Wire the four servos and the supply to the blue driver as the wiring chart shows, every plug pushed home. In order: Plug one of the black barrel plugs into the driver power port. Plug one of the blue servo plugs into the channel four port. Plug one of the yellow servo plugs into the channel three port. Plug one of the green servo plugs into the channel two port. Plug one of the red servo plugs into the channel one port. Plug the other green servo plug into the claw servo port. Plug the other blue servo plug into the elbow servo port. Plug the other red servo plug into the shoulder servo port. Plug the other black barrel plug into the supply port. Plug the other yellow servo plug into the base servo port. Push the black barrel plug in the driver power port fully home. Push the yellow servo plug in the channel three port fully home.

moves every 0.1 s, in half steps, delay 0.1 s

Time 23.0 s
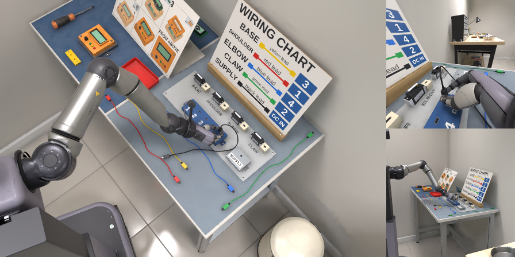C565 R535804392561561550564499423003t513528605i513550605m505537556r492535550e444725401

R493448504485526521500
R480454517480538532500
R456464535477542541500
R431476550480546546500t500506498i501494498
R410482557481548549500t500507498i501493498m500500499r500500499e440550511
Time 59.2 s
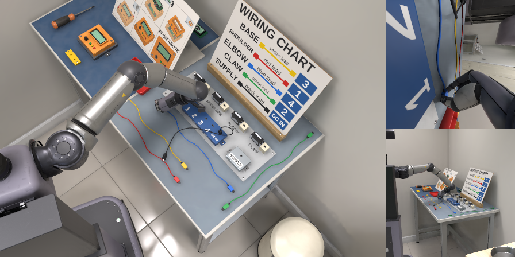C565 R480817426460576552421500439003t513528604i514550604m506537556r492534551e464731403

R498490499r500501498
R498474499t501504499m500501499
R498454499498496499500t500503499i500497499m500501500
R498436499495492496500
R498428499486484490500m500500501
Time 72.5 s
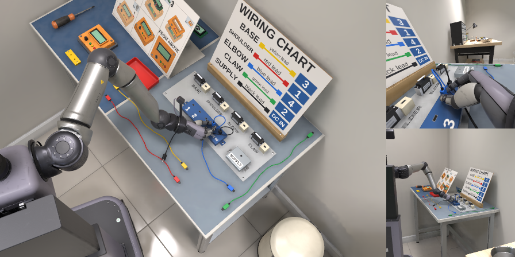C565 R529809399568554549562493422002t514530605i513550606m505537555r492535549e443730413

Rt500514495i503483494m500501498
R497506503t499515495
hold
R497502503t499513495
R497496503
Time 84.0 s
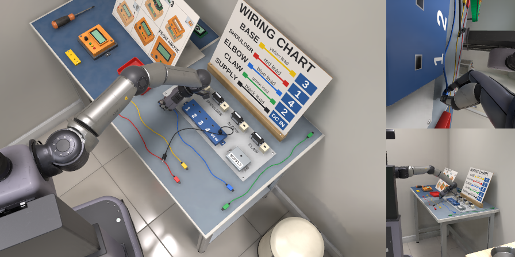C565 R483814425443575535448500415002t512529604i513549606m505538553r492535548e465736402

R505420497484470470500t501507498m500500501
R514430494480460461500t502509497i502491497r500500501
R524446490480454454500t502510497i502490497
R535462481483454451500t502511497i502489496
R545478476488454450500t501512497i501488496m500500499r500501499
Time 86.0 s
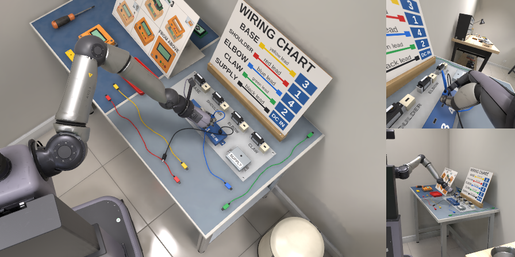C565 R529797401547579541567499425003t513528605i513548606m505538553r492536547e442710408

Rt502511497i502490497
Rt502507498i501493498
Rt502506498i501494498m500500502r500499501
R499500498t502507498m500499503r500499502
Rt501507498
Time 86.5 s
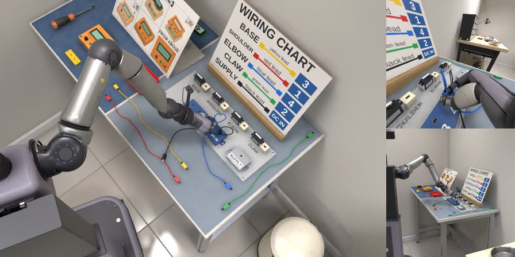C565 R529801401547575545570499429003t513528605i513549606m505538553r492536547e449710405

hold
R498500499
R499508498501500496500
R499518498504500495500
R499524498504498493500
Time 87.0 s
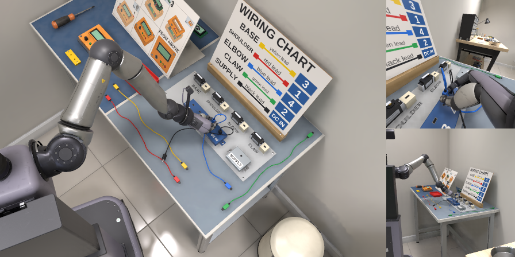C565 R529802400548575546570499428003t514528605i513549606m506537556r492535549e449710405

R497524497504498493500
Rt499506499i501492498m500500501r500500501
hold
R498500499
hold
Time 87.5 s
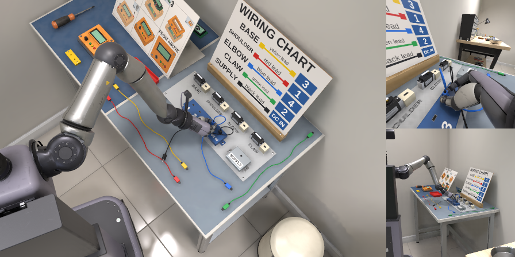C565 R529806400550572548570498429003t513527605i513549606m506537556r492535550e452714406

hold
R498500499504508501500t501510497i502489496m500500499r500500499
R498502499506512502500t501511497i502488496m500500498r500500498
R498504499504512499500
R498506499m500500498r500501498
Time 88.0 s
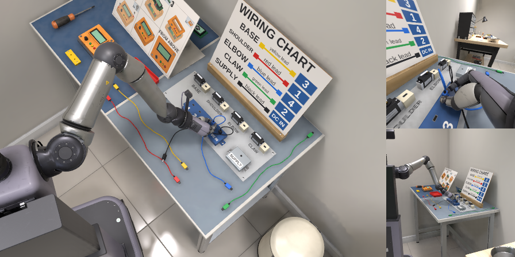C565 R529806400552571547567500426003t512527605i513548606m506537555r492535549e451715406

R498506499m500501498
R498508499
R500510500t501512496i502487495
R500510500t502514496i503485495
Rt501516495i503484494
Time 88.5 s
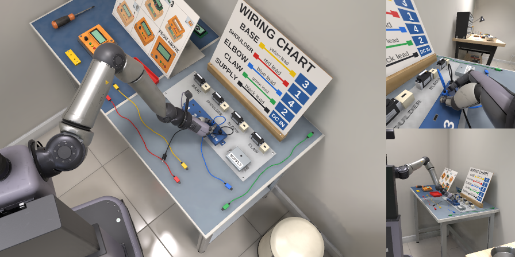C565 R529808400554571546566499425003t513527605i513547606m506538553r492536547e450717407

Rt501518494i503482493
R500506500t501520492i502480491
Rt501522492i502479490r500500499
Ri504479490
hold
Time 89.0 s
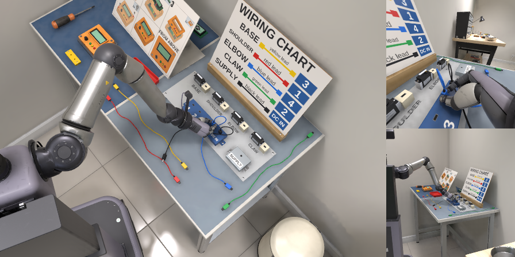C565 R529808400554570546566499425002t514528605i514547606m506538553r492536547e451717407

hold
R499506498505500497500
R497508497510500495500
hold
R496506499
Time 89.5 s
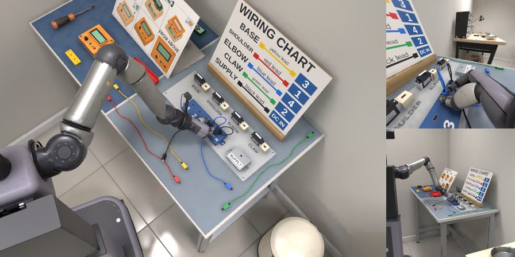C565 R529808400555568549566501425003t514527605i513547606m506538553r492536547e452717407

hold
hold
R497510503495498496500t501524490i504477489
R496516505490498493500t502526489i505475488
Ri505475487
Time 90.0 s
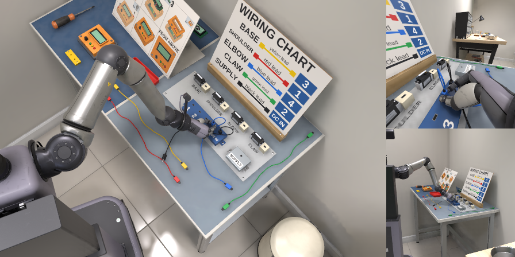C565 R529808400556567549566499425002t514527605i514547606m506538553r492536547e452718407

R497512503495500496500t501526489
R499512504
hold
R499510504
hold
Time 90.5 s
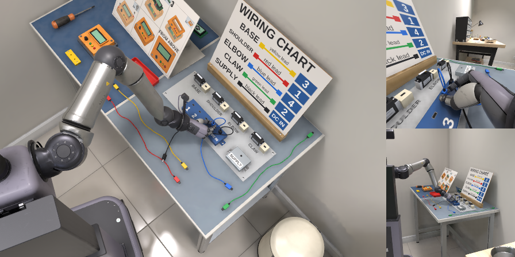C565 R529810400559566547566495425002t515528605i514547606m506538553r492536546e450721408

hold
hold
R499508504
R499510502
R498502499
R500494500
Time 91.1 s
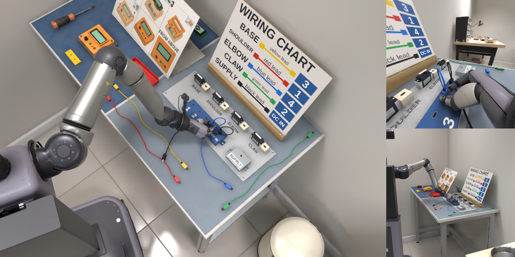C565 R529810400559566547566495425002t515528605i513547606m506538553r492536546e450721408

R500492500t499518493i503482492m500500501r500499502
Rt499505498i501497498m500499505r500498505
Rt498495499i499508499m500499506
Rt498494500i498509499m500500505r500499505
R499496498t499494500i498509499m500500502r500500505
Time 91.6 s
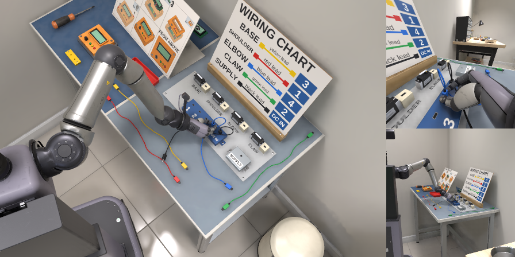C565 R529809400558567547566495425006t513526604i514551605m506537558r492534551e450720408

Ri499505500m500500502r500500504
Rt500499500i500501500
Rm500500502
hold
Rm500500502
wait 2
R492480493t500499500i500501500
R483460489498502501500
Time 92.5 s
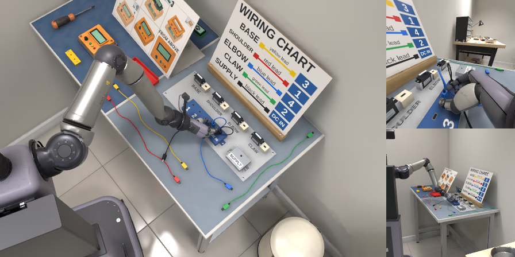C565 R529809400558567547566495425013t513522604i513557605m506537562r492534555e450720408

R477448485490516512500
R477446487484530520500
R480456496485532523500
R473476515491524522500e335648542
R468490524494518521500
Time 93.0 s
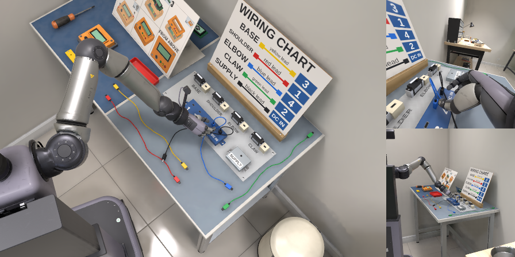C565 R526799396558575532555494417014t512521604i513558605m506537562r492534555e433720413

R468494517492520521500
R467490511489524522500
R454486520487534530500
R436486533487542538500
R417488546485548542500
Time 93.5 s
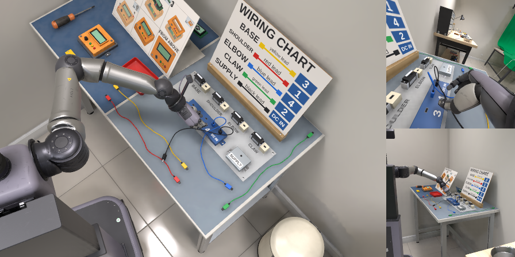C565 R520798400550584521544497410014t512521604i513558605m506537562r492534555e414742415

R405490553489550545500
R397492559493550546500
R389494563496550547500
R384494568500548548500
R377496568504548549500
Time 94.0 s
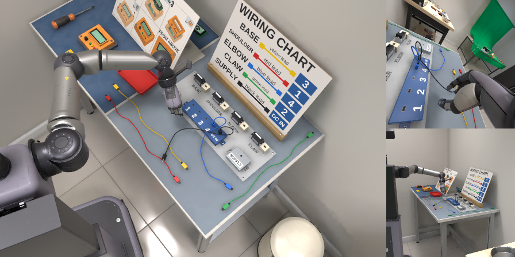C565 R500797410525597500510497401014t512521604i513558605m506537562r492534555e415739415

R375496569508548550500
R375496569512550550500
R376498567515550548500e531436495
R378498566519550547500e536428492
R383498563524548547500e534430489
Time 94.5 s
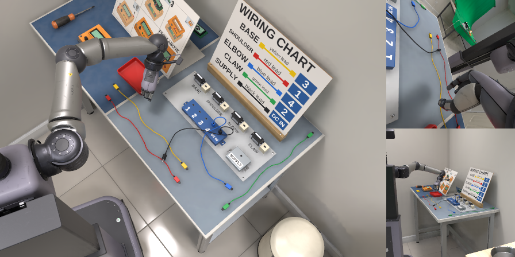C565 R470797426487599502471498404014t512521604i513558605m506537562r492534555e419729415

R389498559527548543500e534430485
R397502553529550542500
R407506547532550541500
R422512537535550538500
R437524529533544531500
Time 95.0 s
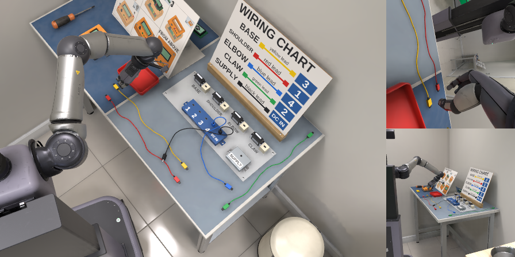C565 R446797439462588529439499421014t512521604i513558605m506537562r492534555e425716412

R454542520523532521500
R469556514513518512500
R483556507
R493546502
R498526499
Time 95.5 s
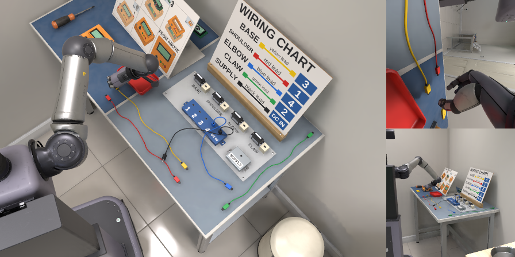C565 R436806444458576550423499436014t512521604i513558605m506537562r492534555e428717413

R499510498
R499502498
hold
hold
R499512498501498498500
R499524498
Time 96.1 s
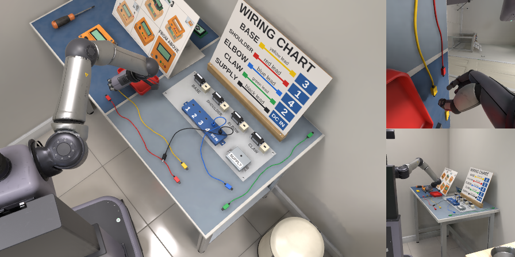C565 R436810444458575551423500436014t512521604i513558605m506537562r492534555e429720413

R498534499
R498534499
R499528498
R499518498
R499508498
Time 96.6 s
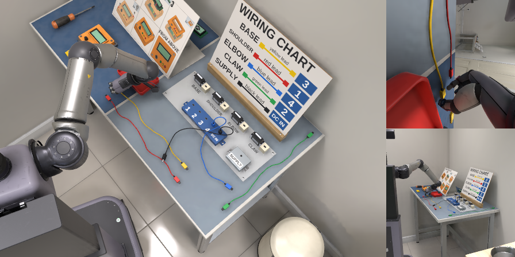C565 R436816444458576550423500436014t512521604i513558605m506537562r492534555e430725414

hold
Rt501502500
Rt501507499i501495499m500500499r500500499
Rt501513497i501490498m500500497r500500497
Rt502514496i502487497
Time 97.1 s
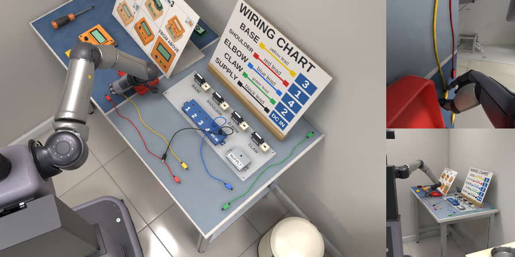C565 R436817444458575550423500436011t512523604i513557605m506537562r492534555e430726414

Rt502513496i502487496m500500497
R500498500t501506499i502492498m500500497r500500498
Rt501508498i502489497r500500498
Rt501509497i502489496m500500497r500500498
Rt501511496i502487495r500500498
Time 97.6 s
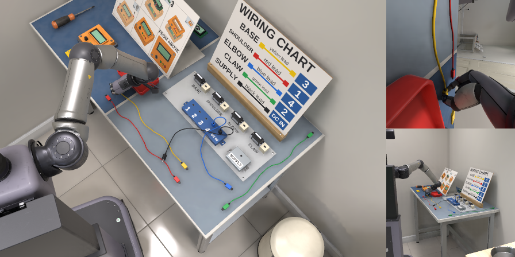C565 R436817444458575550423500436001t513531603i514552604m506537557r492534551e430726414

Rm500500497r500500498
Ri501487496r500501498
Rm500500498r500501498
Rt501509497i501490497m500501498
Rt500504499i501495499r500501498
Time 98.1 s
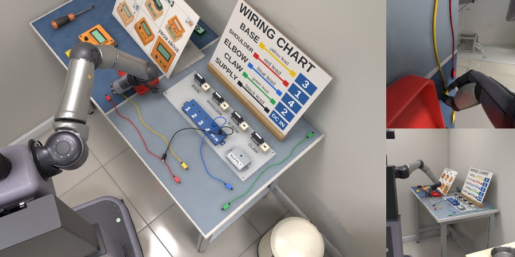C565 R436817444458576550423500436001t513531603i513551604m506537554r492535549e430726414

R498496499t500502500i501497499
R499482498t500502500r500501500
R499462498499498498500i500498499m500499501r500500501
R498438499495494494500i500497499m500499502
R498424499490486491500i500497500r500499502
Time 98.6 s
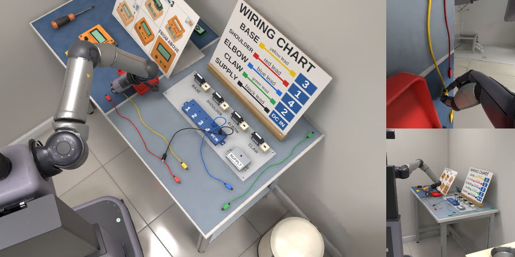C565 R436813444458576550424501435003t513529604i513552604m506537553r492536548e429724414

R507422498480472482500i500497500m500500502
R518428495473460473500
R537442488469454464500t501504499i501496499
R552456480468450459500t501505498i501495498
R571472473471450456500t501506498i501494498m500500499r500500499
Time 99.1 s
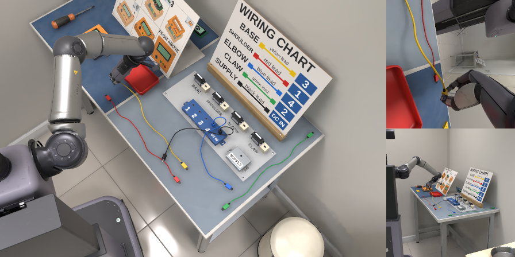C565 R439800443462588530439501421003t513529604i513552605m506537555r492535549e421717413

R584482464474450455500t500507498i501493498r500501498
R598490458478450454500t500508498i501492498m500501498
R606496452483450453500
R616498447488450450500t501508497i501491497
R621498444490450449500t501509497
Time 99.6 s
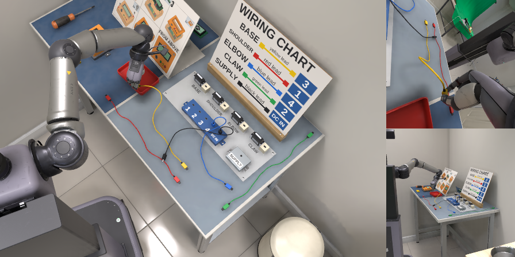C565 R462796434492600502477500403002t513530604i513551605m506538553r492536547e416722414

R626498442495450448500
R628500440497448449500
R627500438501448448500
R625500437505448447500
R618500439511448449500
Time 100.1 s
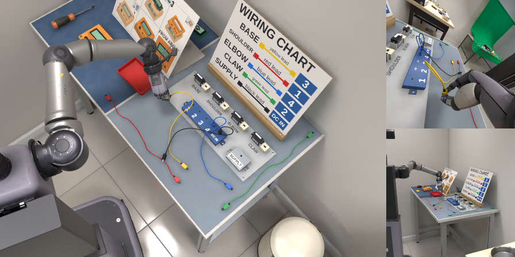C565 R488796423526597502511499401002t513530604i513551605m506538553r492536547e410729414

R613502442513450450500e494520500
R602502445517450451500
R593504448521450452500
R579506453524450453500
R563510458523456457500
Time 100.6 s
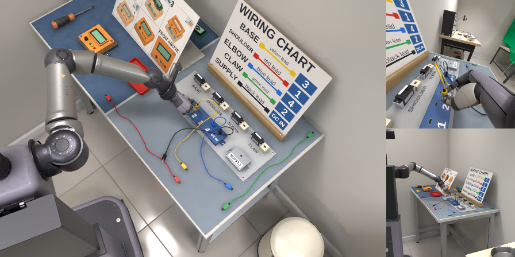C565 R515797412554578531550499414002t513530604i513551605m506538553r492536547e410732414

R539522468517470472500
R520530481
R507524492t501507498i501493498
Rt501504499i501496499
Rt501503499i501497499m500499501r500499501
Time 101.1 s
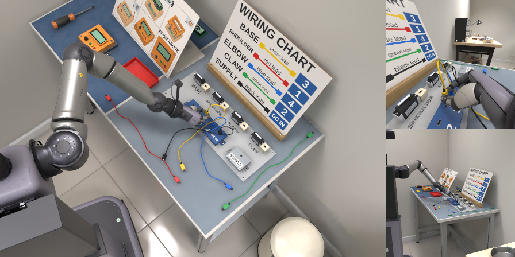C565 R523801408559566547564498423002t513530604i513551605m506538553r492536547e425727415

Rm500499502r500499502
R499500498t500503499i500496499
Rm499500502
hold
hold
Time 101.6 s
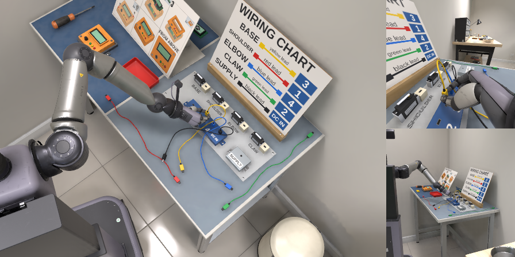C565 R523802408559566547564498423002t513529604i513552605m505537555r492535549e425727415

hold
R497508497506500495500
R495518494509500490500
R495524494510502488500
R497522495510502488500
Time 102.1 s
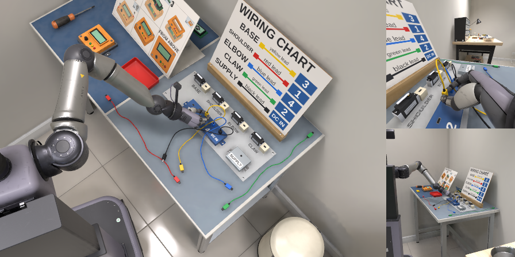C565 R522804408561562549564498423003t513529604i513552605m505537556r492535549e425729415

R497514497509500492500
R497506497506500495500
hold
hold
hold
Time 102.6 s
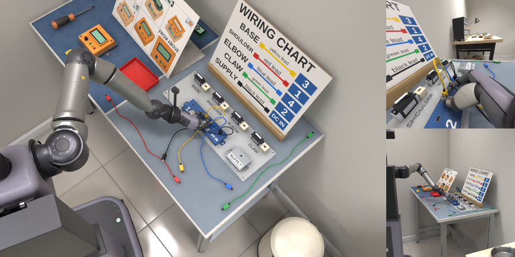C565 R522806407564557552563499423003t513529604i513552605m505537556r492535549e424734415

R498498499499502498500t500506498i501493498
R499500502t500507498i501492498m500500499r500500499
R498504501499502498500m500500498r500501499
R498506499499502498500t501507498r500501498
R498508499m500501498
R498508499
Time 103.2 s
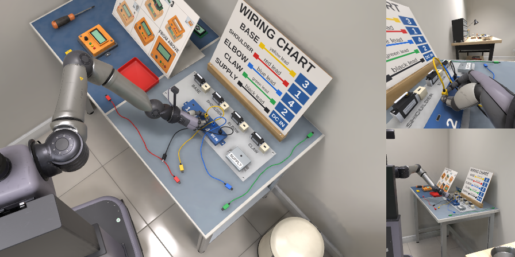C565 R522807408565556550562497422002t512530604i513551605m505537554r492536548e422738415

R500508500
R500510500t500508498
Rt500510497i502490497
Rt500512496i502488495
Rt499513496i502486495
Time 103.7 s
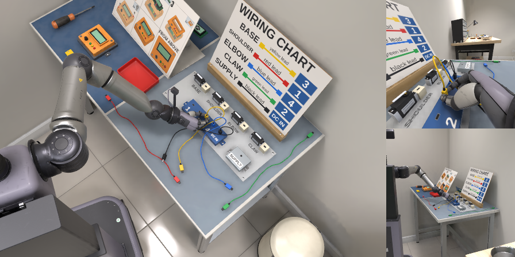C565 R522808407566556550562497422002t514530604i513551605m505538553r492536547e421740415

Rt499514495i502484494
Rt499516494i503483493
Ri503482493
R499508502496500499500t500519492i504479491
R499512504488500492500t500520491i504478490
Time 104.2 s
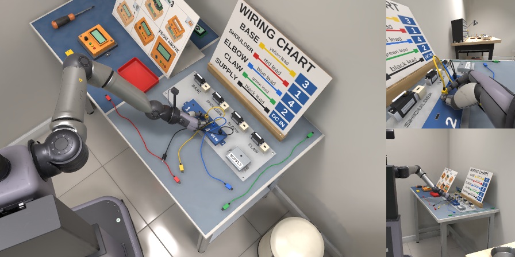C565 R522808407566556550562497422001t514531604i513551605m505538553r492536547e421740415

R498516506486500492500
Rt499519491
hold
hold
hold
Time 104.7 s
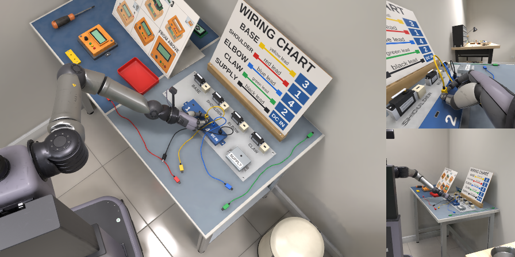C565 R522809408569556546562489422000t516532603i515551605m505538553r492536547e414751413

R499510502
R502508501498500499500t497519492i503476489
R506508500496500493500e464582468
R501518504493500489500t497520491i503476488e438638435
R494522505i504476488e447626434
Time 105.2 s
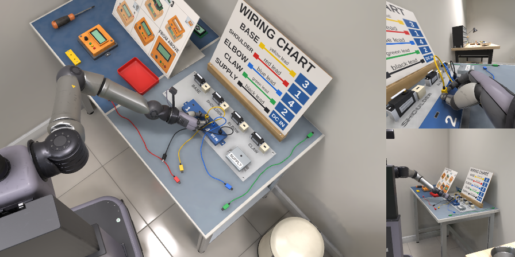C565 R523809408570555546561487422000t516532603i514551605m505538553r492536547e412755412

R493522504e470576455
Re489532480
R499514504499498502500t501522490i504476489e496512493
hold
hold
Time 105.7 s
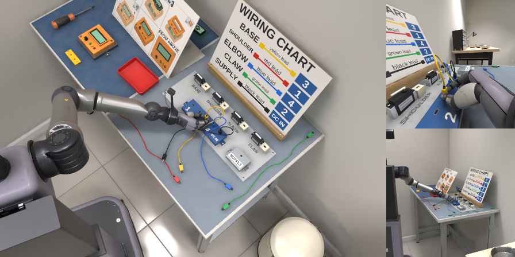C565 R522810408572553545561483422000t516532603i514551605m505538553r492536547e405770404

hold
hold
R501502502
R500496500
R500494500t498513494i504481492m500500501r500499501
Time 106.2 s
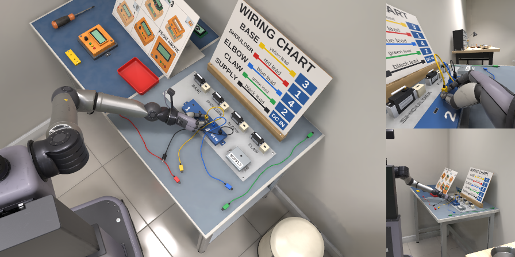C565 R522810408572553545561483423000t517533603i513552605m505538553r492536547e405770404

Rt496500500i501494498m500500504r500498505
Rt496490502i499503500m500499505
Rt496489501i497505500m500498507r500499505
Rt497489501i498505500m500498505r500500505
Rt499495500
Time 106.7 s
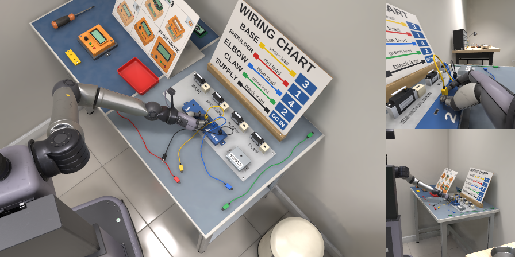C565 R522810408571554545561483423007t514526604i513555605m505537558r492534552e407765407

Rt499497500i500501500m500500502r500500502
Ri500499500
Rm500501501
hold
Rt498499501
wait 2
Rt498499500
R495490496t498498500i500501500
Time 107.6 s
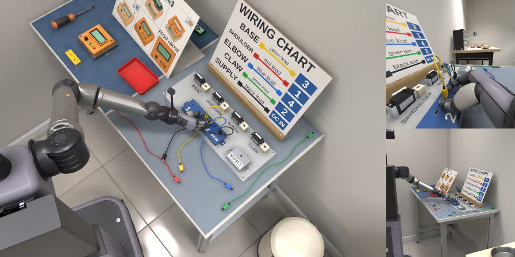C565 R522810408571554545561483423012t513522605i513557605m505537562r492534556e407765407

R486470490e503440524
R480450482493502508500e517384541
R476442476482504526500t501500500
R484446462472508544500
R498456443467508555500
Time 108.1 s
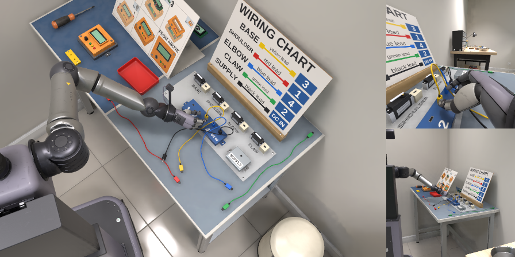C565 R519803406569559542561483423014t512520605i513558606m505537562r492534556e409748413

R514466419464508558500
R527478397463506560500
R537488382461506559500
R544492367461506559500e626448463
R548494360461506559500e617488466
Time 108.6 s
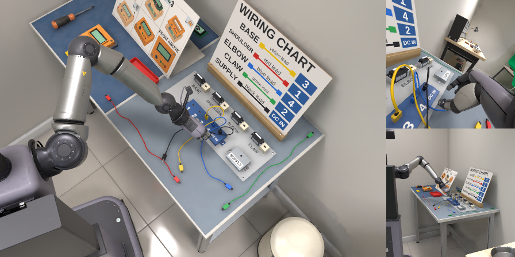C565 R523798385534593515563489423014t513520605i513558606m505537562r492534556e432715412

R549494356464504558500e612518467
R549494356462502558500e608544468
R549494356462502558500e608560461
R550494360462502558500e606570452
R548496368460502557500e603580443
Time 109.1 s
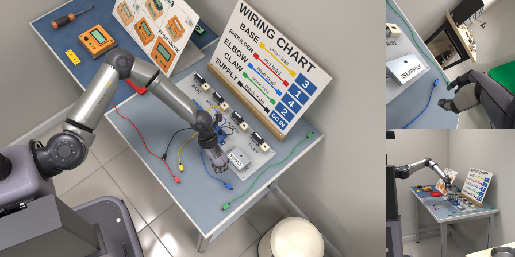C565 R532797356495599489564494424014t513520605i513558606m505537562r492534556e457719404

R541504383460500557500e592590438
R534512402460500557500
R527528425467500548500
R517546449478500531500e545570440
R509556471489498516500e526566462
